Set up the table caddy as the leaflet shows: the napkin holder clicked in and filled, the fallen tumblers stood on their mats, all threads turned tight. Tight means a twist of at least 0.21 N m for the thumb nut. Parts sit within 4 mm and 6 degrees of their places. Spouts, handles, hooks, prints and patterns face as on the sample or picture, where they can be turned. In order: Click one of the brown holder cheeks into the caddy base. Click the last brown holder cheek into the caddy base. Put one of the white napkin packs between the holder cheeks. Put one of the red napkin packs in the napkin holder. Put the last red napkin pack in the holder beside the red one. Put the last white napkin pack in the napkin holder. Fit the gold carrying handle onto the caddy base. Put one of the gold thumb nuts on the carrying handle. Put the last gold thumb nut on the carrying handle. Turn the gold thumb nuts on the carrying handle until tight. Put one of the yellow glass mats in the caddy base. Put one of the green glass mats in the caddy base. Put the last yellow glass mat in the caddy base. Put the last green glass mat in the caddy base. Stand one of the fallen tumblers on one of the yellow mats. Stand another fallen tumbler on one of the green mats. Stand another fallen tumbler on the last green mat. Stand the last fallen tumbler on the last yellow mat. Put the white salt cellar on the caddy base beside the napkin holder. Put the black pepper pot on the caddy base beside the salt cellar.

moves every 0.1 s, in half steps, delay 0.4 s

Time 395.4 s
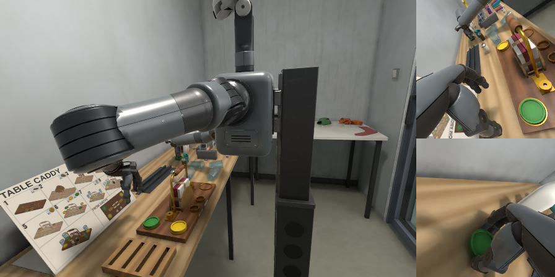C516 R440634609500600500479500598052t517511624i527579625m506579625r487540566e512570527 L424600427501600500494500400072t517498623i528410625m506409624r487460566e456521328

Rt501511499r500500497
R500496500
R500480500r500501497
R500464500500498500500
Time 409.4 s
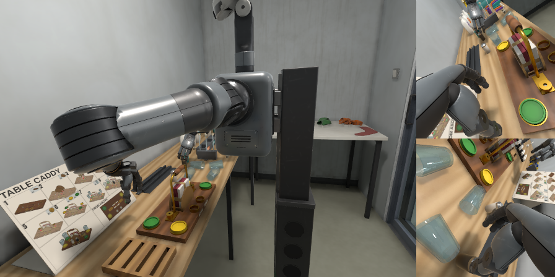C516 R464614558474592528467519407070t517504624i528590625m506590625r484590621e563533553 L424600427501600500494500400072t517498623i528410625m506409624r487460566e456521328

hold
hold
R504512502500498500500
R506524505500496500500
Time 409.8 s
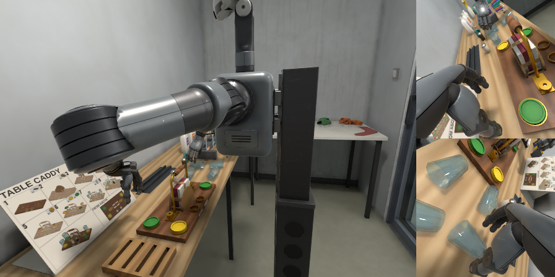C516 R477618560482592534457524413070t517504624i528590625m506590625r484590621e570526552 L424600427501600500494500400072t517498623i528410625m506409624r487460566e456521328

R505530504500496500500
R501530502
R500530500
R499530498
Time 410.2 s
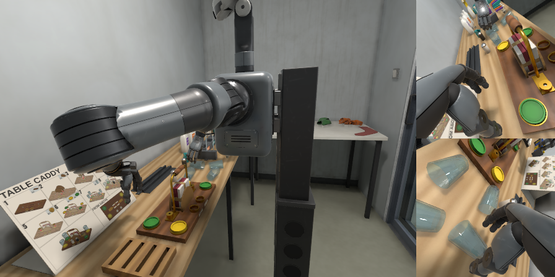C516 R477619561483592534458524413070t517504624i528590625m506590625r484590621e569526552 L424600427501600500494500400072t517498623i528410625m506409624r487460566e456521328

R499528498
R500524500
R500514500
hold
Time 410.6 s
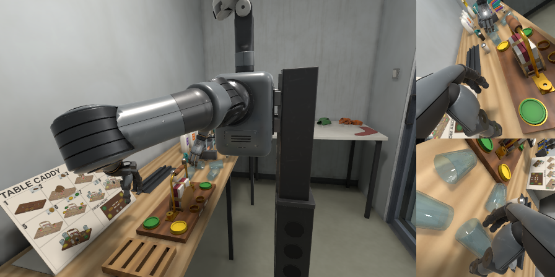C516 R477625561482593534459524412070t517504624i528590625m506590625r484590621e569532552 L424600427501600500494500400072t517498623i528410625m506409624r487460566e456521328

hold
Rt500502500i500498500m500497500r500497500
Rt500504500i500495500m500495500r500495500
Rt500504500m500495500r500495500
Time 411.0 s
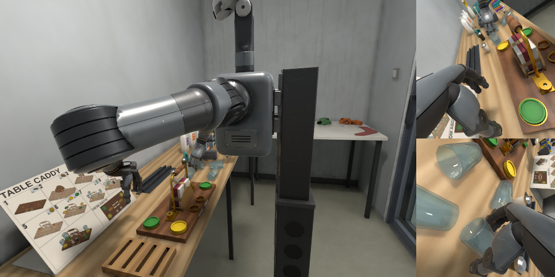C516 R477630561482592534459524412070t517504624i528590625m506590625r484590621e568536551 L424600427501600500494500400072t517498623i528410625m506409624r487460566e456521328

Rt500504500i500495500m500495500r500495500
Rt500504500i500495500m500495500r500495500
Rt500504500i500495500m500495500r500495500
Rt500504500i500495500m500495500r500495500
Rt500504500i500495500m500495500r500495500
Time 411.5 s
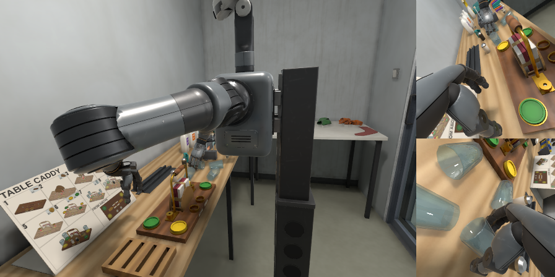C516 R477630561482592534459524412063t517507624i527586625m506586625r484586621e568536551 L424600427501600500494500400072t517498623i528410625m506409624r487460566e456521328

Rt500504500i500495500m500495500r500495500
Rt500499500i500499500m500495500r500495500
Rt500504500i500498500m500499500r500496500
Rt501513499i500494499m500498499
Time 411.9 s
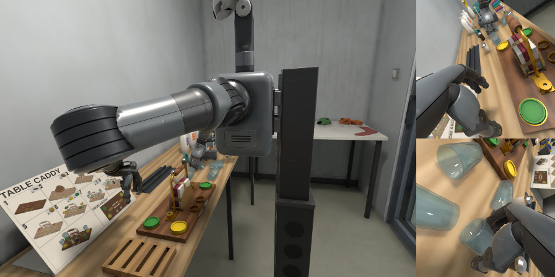C516 R477630561482592534459524412052t517511624i527580625m506580625r484580621e568536551 L424600427501600500494500400072t517498623i528410625m506409624r487460566e456521328

Rt501521497i499490498m500497498
Rt501520497i499490498m500495498
Rt501521497i499488498m500493499r500497499
Ri499487498m500492499
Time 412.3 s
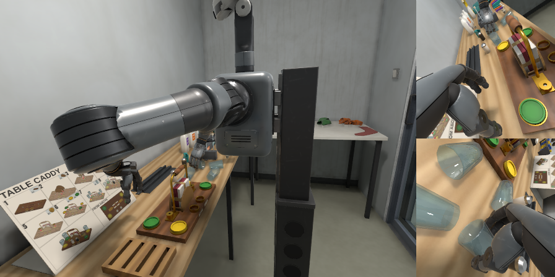C516 R477630561482592534459524412049t517511624i526578625m506576625r485574621e568536551 L424600427501600500494500400072t517498623i528410625m506409624r487460566e456521328

hold
Rr500498500
hold
R500496500
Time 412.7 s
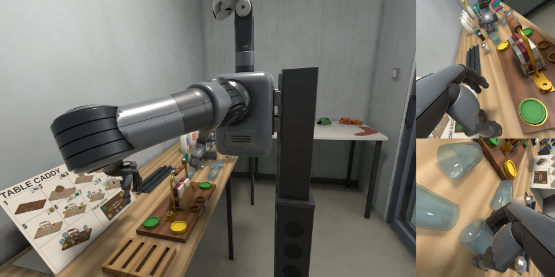C516 R477630561482592534459524412046t516514624i526577624m506577624r485573621e568536551 L424600427501600500494500400072t517498623i528410625m506409624r487460566e456521328

R500480500
R500462500
R500448500e503454508
R499444496497502499500e505450507
R493446483491508494500e497458507
R489452469485514489500
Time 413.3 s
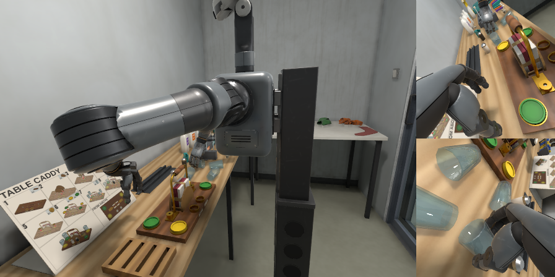C516 R477628561482592534459524412046t516514624i526576624m506576625r485572621e568534551 L423600427501600500494500400072t517498623i528410625m506409624r487460566e456521328

R483456461478520486500
R481460455474524484500
R481466450474524484500
R481470448473524485500
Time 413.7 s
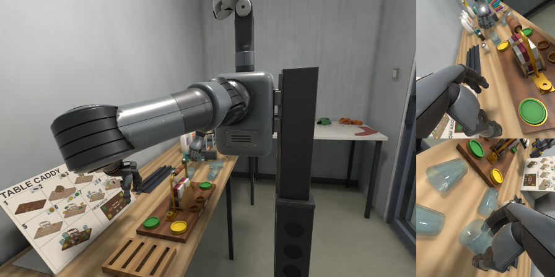C516 R477616559486594530456522413046t516514624i526576624m506576625r485572621e569525553 L424600427501600500494500400072t517498623i528410625m506409624r487460566e456521328

R481476450472524488500t503521496r500497500
R481480450472524488500
R481484450472524488500
R481486450473524489500
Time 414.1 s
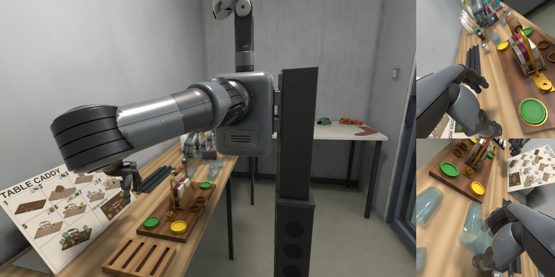C516 R473609548501599514444512418046t516514624i526576624m506576625r485572621e565524554 L424600427501600500494500400072t517498623i528410625m506409624r487460566e456521328

R482490452473524489500
R484494452472524490500
R486496454470524491500
R485498457470524491500
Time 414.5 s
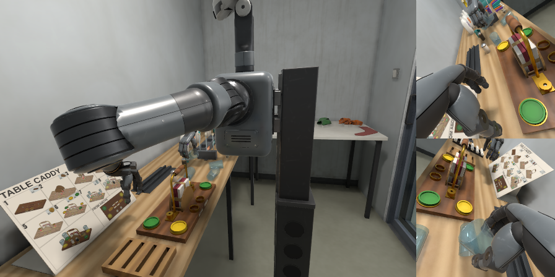C516 R469605537510599492430502428046t517514624i526576624m506576625r485572621e563528554 L424600427501600500494500400072t517498623i528410625m506409624r487460566e456521328

R483500458470524491500e497522495
R486502459470524491500
R487504460470524491500
R488506462470522491500
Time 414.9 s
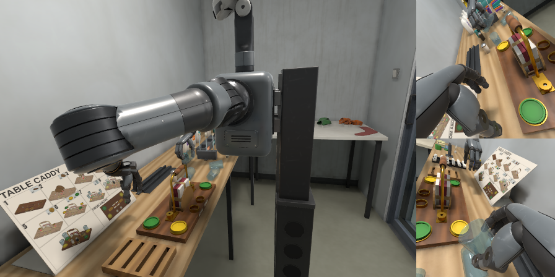C516 R466603526514594469419493442046t517514624i526576624m506576625r485572621e562533553 L424600427501600500494500400072t517498623i528410625m506409624r487460566e456521328

R490506464470522491500
R491508465470522491500
R492508467472522490500t501521496i499488498r500497499
R493508468472522490500
